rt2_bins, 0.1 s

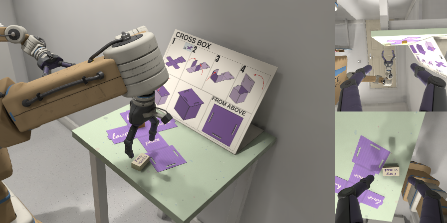R 397 -315 877, 0 0 -100, -99 -15 0, 78, tips 0 -48 146, 0 47 147. L 429 109 907, 0 -98 -21, 100 0 0, 90, tips 0 53 146, 0 -53 147. Base. Camera -85 -808 1454, 64 54 -55, 68 -73 7

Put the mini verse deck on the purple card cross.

0 128 128 124 128 128 132 96 128 128 128 128 128 128 128 128 128 128 128 128 73 128 128 128 128 128 128 128 128 128
